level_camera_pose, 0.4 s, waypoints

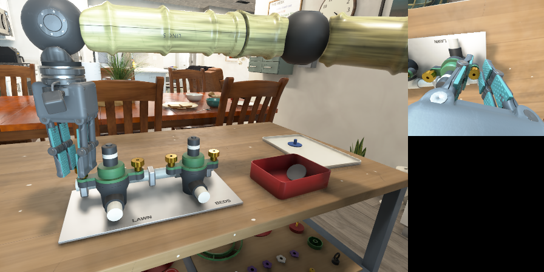R -229 187 388, 1 100 -1, -100 1 0, 23. Camera 1105, 1 31 95, 100 -4 0
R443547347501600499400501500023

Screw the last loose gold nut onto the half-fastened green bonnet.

R440547348500600500435500576019
